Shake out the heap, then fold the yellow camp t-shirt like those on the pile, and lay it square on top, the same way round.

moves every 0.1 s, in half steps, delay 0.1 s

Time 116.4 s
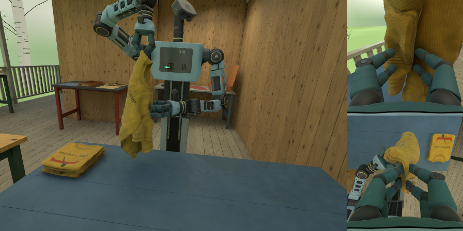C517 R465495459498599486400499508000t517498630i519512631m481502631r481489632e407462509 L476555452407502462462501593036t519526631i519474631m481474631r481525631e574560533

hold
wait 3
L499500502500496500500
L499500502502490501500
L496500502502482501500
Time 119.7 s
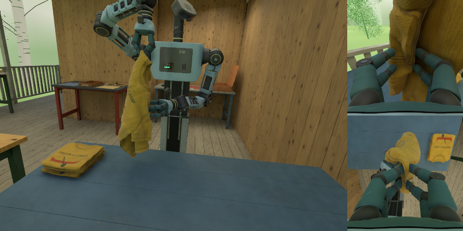C517 R465495459498599486400499508000t517498630i519512631m481502631r481489632e407462509 L472556450429502430430498571032t519524631i519476631m481476631r481523631e552560554

L495500497t500493498i500510497m500510497r500490497
Lt500481492i500528487m500528487r500472486
Lt500472484i500540473m500540473r500460472
Lt500474485i500536475m500536474r500464474
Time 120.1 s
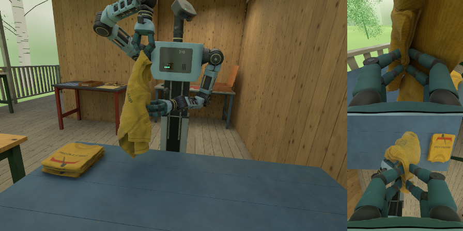C517 R465495458498599486400499508000t517498630i519512631m481502631r481489632e407462509 L471556449429502430430498571001t519509628i519492627m481492628r481507628e551560553

Lt500476485i500534474m500535473r500465473
Lr500465472
Li500535473m500536472
hold
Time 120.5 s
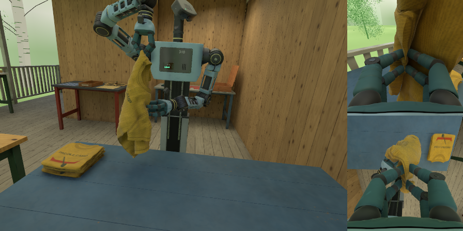C517 R465495459498599486400499508000t517498630i519512631m481502631r481489632e407462509 L471556449429502430430498571000t519509628i519493627m481492628r481507628e551560553

hold
Lt500475484
hold
hold
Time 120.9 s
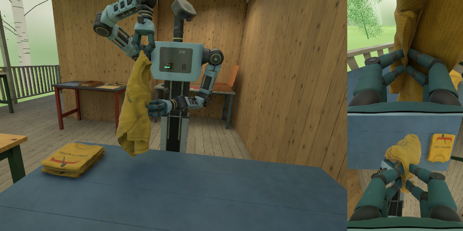C517 R465495459498599486400499508000t517498630i519512631m481502631r481489632e407462509 L471556449429502430430498571000t519509628i519493627m481492628r481507628e551560553

hold
hold
hold
L503498502
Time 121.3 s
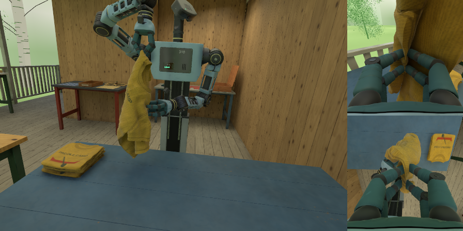C517 R465495459498599486400499508000t517498630i519512631m481502631r481489632e407462509 L471556449429502430430498571000t519509628i519493627m481492628r481507628e551560553

hold
hold
hold
hold
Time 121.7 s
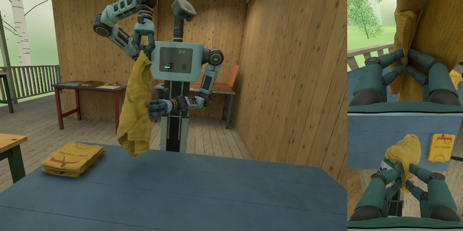C517 R465495459498599486400499508000t517498630i519512631m481502631r481489632e407462509 L471556449429502430430498571000t519509628i519493627m481492628r481507628e551560553

hold
R500498503500496500500 L507498500500504497500
R500498503500492500500 L516498501500510493500
R502500504500488500500 L526494501499516487500
R502500504499484502500 L533492501497520483500
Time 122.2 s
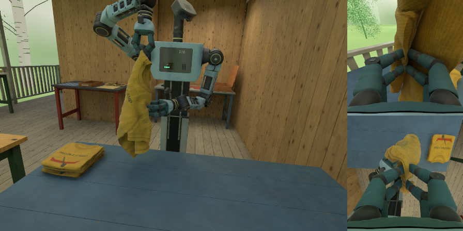C517 R465495459499599486400499505000t517498630i519512631m481502631r481489632e406462509 L473556449426504433432500574000t519509628i519493627m481492628r481507628e553561552

R501500506499480502500 L536490501498522482500
R500498507499478502500e494500505 L539488500498524479500
R500500507500478500500 L537486504498524479500r500465472
R499500509500480500500 L537484504498524479500m500536471
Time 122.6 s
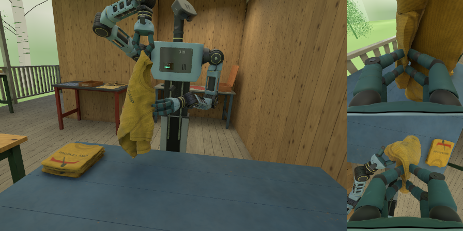C517 R465495459500599485400499492000t517498630i519512631m481502631r481490632e405462509 L479554449419513443444509582000t519509628i519493627m481492629r481506627e561562546

R497500508500480500500 L537482504498524482500
R498500506499478502500 L537480504498526482500
R498500506499478502500 L537480504499526480500
R500500507499478502500 L537478504498524479500
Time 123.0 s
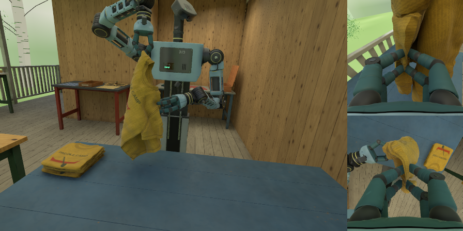C517 R464495460501599485402498479000t517498630i519511631m481502631r481490632e404463510 L485552450413522456459516590000t519509628i519493627m481492628r481506627e571561538

R499502509500480500500 L537476506498524479500
R499502509500480500500 L537476506497524481500
R499502509500478500500 L535476505499524480500
R499500509499476502500 L534476507499520480500
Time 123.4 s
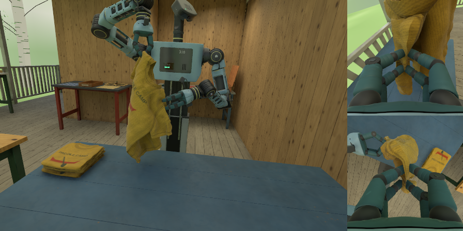C517 R464496461503599485406498467000t517498630i519511631m481502631r481490632e403464510 L492548451411533469475522594000t519509628i519493627m481492628r481506627e579558529

R499502509498474503500 L536472508503514478500
R498502510496472502500 L538470509504508476500
R498502510496470502500 L538466512506506475500
R496502512496468502500 L538464512506504475500
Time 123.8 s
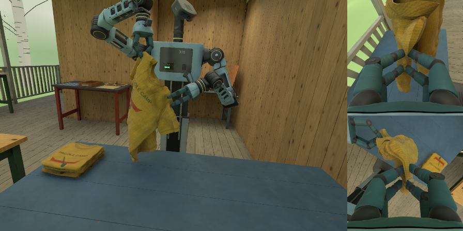C517 R464497462504599484413496452000t517498630i519511631m481502631r481490632e401466511 L499544452414546476486522596000t519509628i519493627m481492628r481506627e585553521

R496502512498468503500e491502506 L537460514507504476500
R498504513498468503500 L537458514507504476500
R498504513496470502500 L537456514507504476500
R498504513496470502500t502529478 L537456514506504475500
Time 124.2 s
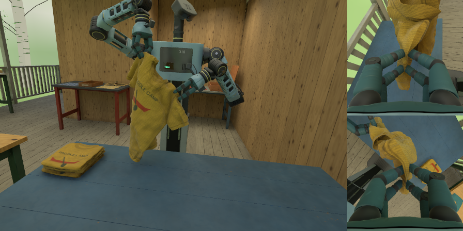C517 R464497464506598483424493435000t517498630i519511631m481502631r481490632e399466512 L506537454422560481491520598000t519509628i519493627m481492628r481506627e589548514

R498502513495468504500 L534454514506504475500
R498504513495468504500 L531454515506504475500
R498504513496470502500 L529454515506502475500
R498506513496470502500 L523454516506502475500e508446447
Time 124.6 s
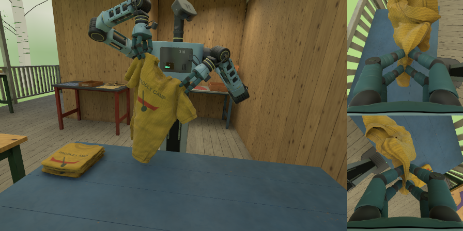C517 R463498466507598482438490422000t517498630i519511631m481502631r481490632e397468513 L512529456432572484496518598000t519509628i519493627m481492628r481506627e592541505

R498504513496472502500 L520454517502502472500e513434446
R498504513495472504500 L520452517499502470500e518424447
R498504513495474504500m500460462 L519452515497502469500e513420450
R498506513497474505500 L517452517497500469500e508418454
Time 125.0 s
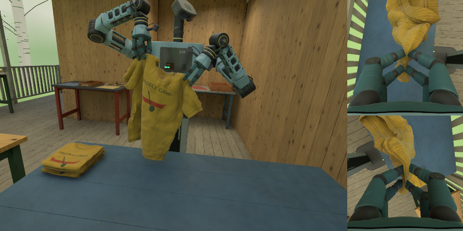C517 R463499467509598480453486413000t517498630i519511631m481502630r481490632e395470514 L516521459446583485500518598000t520509628i519493627m481492628r481506627e594530496

R497506515497476505500 L516452516497500469500e503416458
R497508515496476502500 L515450518497500469500e500416461
R497508515496476502500 L513450516497500469500e489416463
R498508513495474504500 L512450518496500471500e487418469
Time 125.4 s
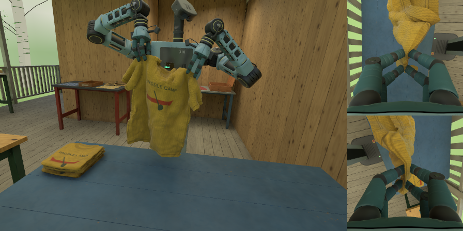C517 R462501469510597479468483407000t518498630i519511631m481502630r481490632e394471516 L519513461463591483504519598000t520509628i519493627m481492628r481506627e595515488

R498506513495476504500 L509454516498500472500e484422474
R499506512496480502500 L507458515497500476500e482430480
R499504509497484500500 L506466512499500480500e489442488
R500502507499488502500 L504476508498500486500e495456494
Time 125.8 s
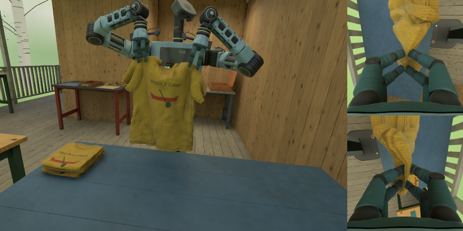C517 R462502471511597478482480404000t518498630i519511631m481502630r481490632e392472517 L521505464479596482507520598000t520509628i519493627m481492628r481506627e592500483

L504486505499500492500e501472498
L502494504
R500500503
hold
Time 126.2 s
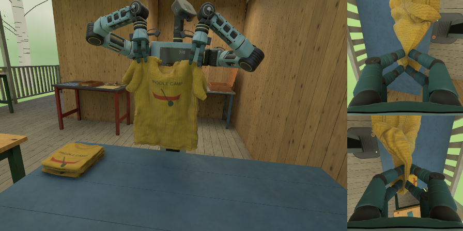C517 R462502472511597478486480403000t518498630i519511631m481502630r481490631e392473517 L522502464484597481508520598000t520509628i519493627m481492628r481506627e592494482

hold
hold
hold
L498498503
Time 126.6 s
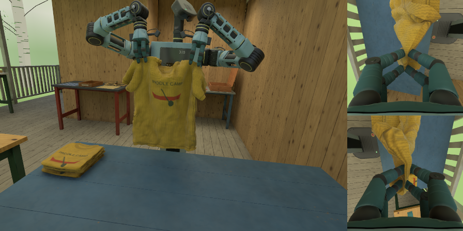C517 R462502472511597478486480403000t518498630i519511631m481502630r481490631e392473517 L522502464484597481508520598000t520509628i519493627m481492628r481506627e592494482

L498500503500502500500
hold
L499500504
hold
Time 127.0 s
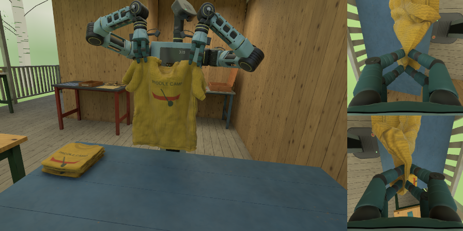C517 R462502472511597478486480403000t518498630i519511631m481502630r481490631e392473517 L521503464484597481509520598000t520509628i519493627m481492628r481506627e591494482

hold
L500498503
hold
hold
hold
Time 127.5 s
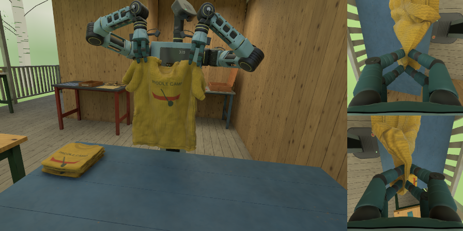C517 R462502472511597478486480403000t518498630i519511631m481502630r481490631e392473517 L521503464484597481509520598000t520509628i519493627m481492628r481506627e591494482

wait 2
R493498500 L507498497
R487510491 L511508491e520492509
R484566467 L507564466e544488524
R488608450 L502608452e549496527
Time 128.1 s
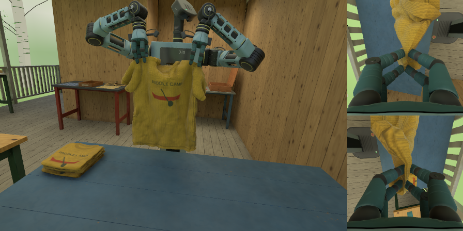C517 R460504470511597478486480403000t518498630i519511631m481502630r481490631e391474518 L522504463484597481509520598000t520509628i519493627m481492628r481506627e593494483

R497540483e497514498 L503540482e532474520
R503450524e501478508 L507450522e520430517
R501474516497500500500e499486504 L502474514e514450515
R498550489 L498550489e510502507
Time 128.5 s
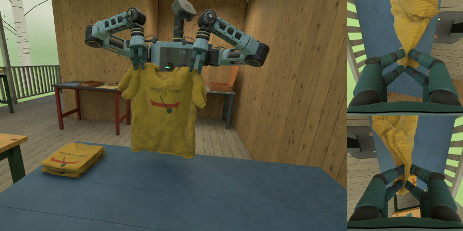C517 R460508467511597478486480403000t518498630i519511631m481502630r481490631e390476518 L523508460484597481509520598000t520509628i519493627m481492628r481506627e599488487

R499522494 L501522496e505502503
R503438524 L504438522
R504420537 L505420535
R503460534 L503460534
